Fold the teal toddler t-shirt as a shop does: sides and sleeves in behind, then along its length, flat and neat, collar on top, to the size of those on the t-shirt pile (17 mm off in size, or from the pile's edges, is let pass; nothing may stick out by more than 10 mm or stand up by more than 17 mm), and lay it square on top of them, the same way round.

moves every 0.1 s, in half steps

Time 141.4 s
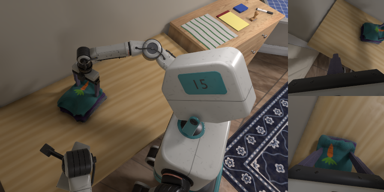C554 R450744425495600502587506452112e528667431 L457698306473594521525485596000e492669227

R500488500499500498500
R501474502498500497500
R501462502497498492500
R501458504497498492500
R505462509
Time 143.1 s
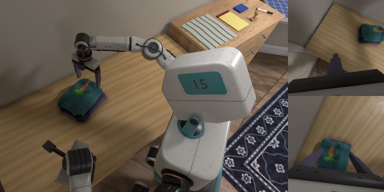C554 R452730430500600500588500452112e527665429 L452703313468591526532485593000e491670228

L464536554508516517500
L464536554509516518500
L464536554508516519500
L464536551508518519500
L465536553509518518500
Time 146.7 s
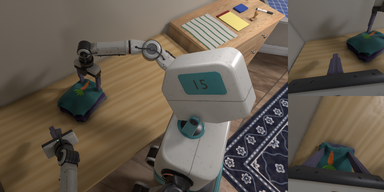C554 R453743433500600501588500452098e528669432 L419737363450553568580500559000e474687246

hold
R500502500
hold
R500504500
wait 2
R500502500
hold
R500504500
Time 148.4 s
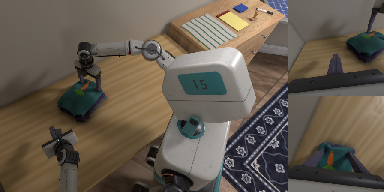C554 R453744433500600501588500452098e528670432 L419737363450553568580500559000e474687246

hold
hold
R498502501
R498504501
hold
hold
R500504500
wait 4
R500504500500500500513
R502504499
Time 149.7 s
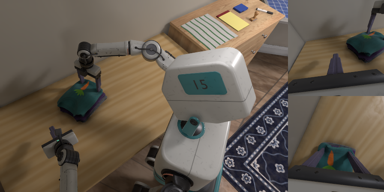C554 R453745433500600500588500452098e527670432 L419737363450553568580500559000e474687246

hold
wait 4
R500502500500500500514
R502502499
hold
R502502499
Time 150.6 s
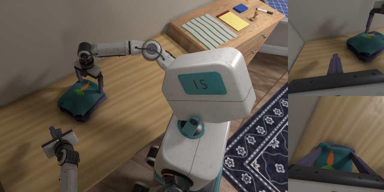C554 R453745433500600500588500452124e528670432 L419737363450553568580500559000e474687246

hold
hold
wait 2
R500490500
R500476503
R500462503498500501500
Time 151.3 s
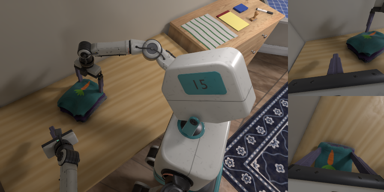C554 R453743433500600501588500452125e528669432 L419737363450553568580500559000e474687246

R500456503
R498454507
R499460508
R499470508
R499478506
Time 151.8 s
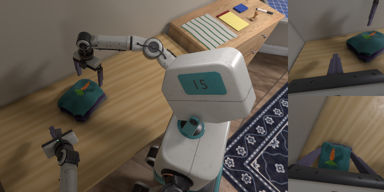C554 R453732435500600500588500452125e528666431 L419737363450553568580500559000e474687246

hold
hold
R501500502
hold
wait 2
R497504500500502500460
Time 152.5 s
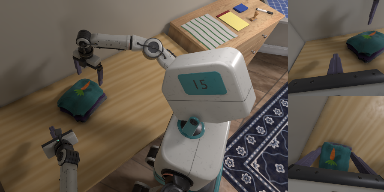C554 R453730435500600500588500452125e528666431 L419737363450553568580500559000e474687246

R496510501500502500460
R494516502500500500460
R494518505500500500460
R495518504500500500460
R494516502500500500460
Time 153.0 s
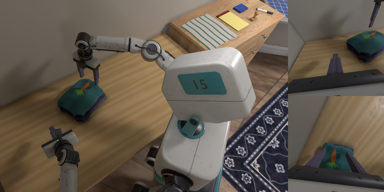C554 R452735436500600500588500452085e527668430 L419737363450553568580500559000e474687246

R496512501500500500460
R496508501500500500460
R498504501500500500475
hold
R500500500
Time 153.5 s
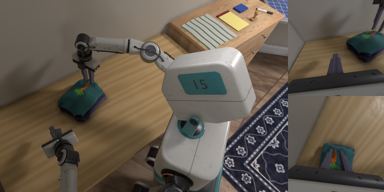C554 R451736436500600500587500452030e526670429 L419737363450553568580500559000e474687246

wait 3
R500502500
R500508500
R500512500
R500512500
R500512500
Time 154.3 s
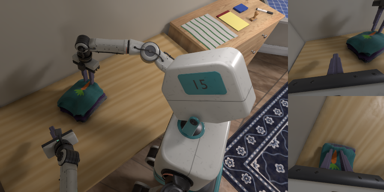C554 R451739436500600500587500452030e526671430 L419737363450553568580500559000e474687246

R500512500
R500512500
R500510500502498499500
R501510502
R500512500
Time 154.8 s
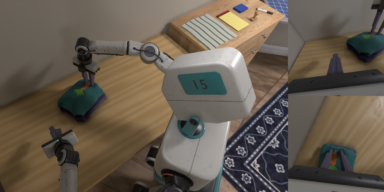C554 R451742436501600500588500452030e525672430 L419737363450553568580500559000e474687246

R500512500
R502512499
R500510500
R500512500
R500512500
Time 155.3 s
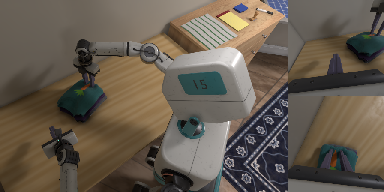C554 R451745436501600500588500452030e525673431 L419737363450553568580500559000e474687246

hold
hold
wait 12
R500486500
R500470500
R500460500500500503500
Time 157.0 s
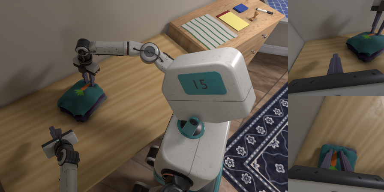C554 R451743436501600500588500452030e526672430 L419737363450553568580500559000e474687246

R499458496
R499466483
R498478466
R497488451e498480484
R495496445e495484481
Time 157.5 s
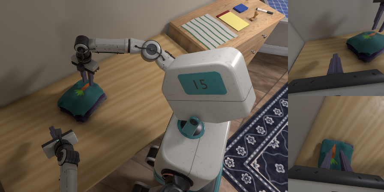C554 R451734429499600500588501452030e526667428 L419737363450553568580500559000e474687246

R496502450e493492485
R495506458e493496485
R495506468
R496506475
hold
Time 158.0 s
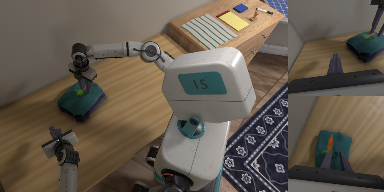C554 R450735419499600500588501452030e525665424 L419737363450553568580500559000e474687246

hold
hold
hold
hold
R500504500
R500508500
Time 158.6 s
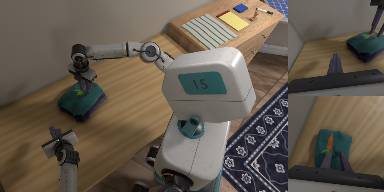C554 R449736418499600500588501452030e525666424 L419737363450553568580500559000e474687246

R500512500
R500512500
R500512500
R500512500
R500512500
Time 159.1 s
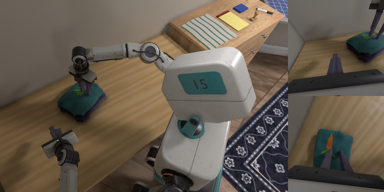C554 R449739418499600500588500452030e525667425 L419737363450553568580500559000e474687246

R500510500
R500510500
R500512500
R500512500499500498500
R500512500
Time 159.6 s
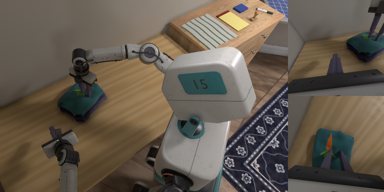C554 R449742418500600500588500452030e524668425 L419737363450553568580500559000e474687246

R500512500
R500512500
R500512500
R500512500
R500510500
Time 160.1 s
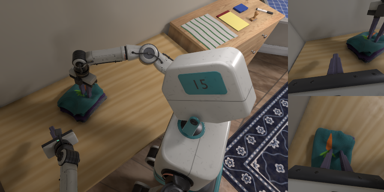C554 R449744418500600500588500452030e524670425 L419736363450553568580500559000e474687246

hold
R500500500
hold
hold
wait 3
R500494500
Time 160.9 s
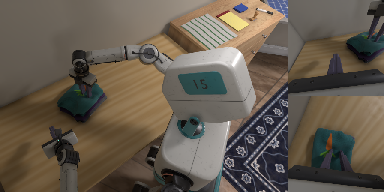C554 R449744418500600499588500452030e524670425 L419737363450553568580500559000e474687246

R501482502
R500468500
R500460500
R500462500502502499500
R500466500
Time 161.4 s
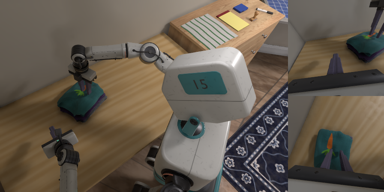C554 R450737419500600500588500452030e524667424 L419737363450553568580500559000e474687246

R500472500
R500480500
R500490500
hold
hold
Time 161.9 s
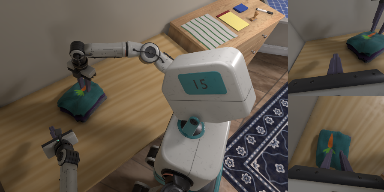C554 R449732419501600500587500452030e524665423 L419737363450553568580500559000e474687246

hold
R514488502501500502540 L503490495499500498540
R530472502501500502540 L507480489496500498540
R548456506500500500540 L512470486493500495540
R558452506499500498540 L513468485492500493540
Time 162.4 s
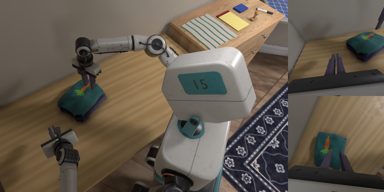C554 R455726419500600501588500452031e530659428 L420733361451556567580500560006e475684245

R565460505499500498540 L515468483492500493540
R568470505500500500537 L514472482493500495540
R570478508e564464539 L512474483492500496540
R572484507499500498500e563468535 L510474484492500496523
R573486506 L512474486493500495500
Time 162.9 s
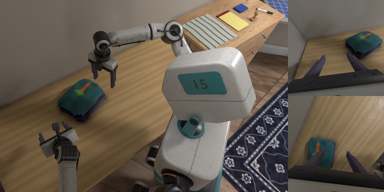C554 R476718421500600501588501452090e547648440 L424724356454563562580500560090e477678242

R576488506 L510478484493500495500
R577488508 L510480484493500495500
R579490507 L509480485493500495500
R580492508 L509482485493500495500
R580494508e569496527 L510484487493500495500
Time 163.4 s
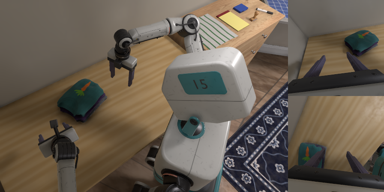C554 R497715423499600501588501452090e566645450 L427719352457569559580500559090e479675241

R577496508e567500524 L509488488493500495500
R571496506e558516528 L507492489495500497500
R555498505e542526528 L507496492496500498500
R538500503e528520519 L503498495498500497500
R521500501 L500498497499500498500
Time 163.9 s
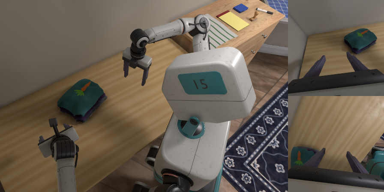C554 R512714425500600500588501452090e580649457 L429717349459572556580499559090e480673241

hold
hold
hold
hold
hold
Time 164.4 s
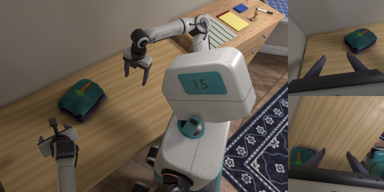C554 R513714425500600500588500452090e580649457 L429717349459572556580500559090e480673241

hold
hold
hold
hold
hold
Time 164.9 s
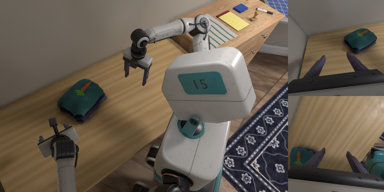C554 R513714425500600500588500452090e580649457 L429717350459572556580500559090e480673241

done
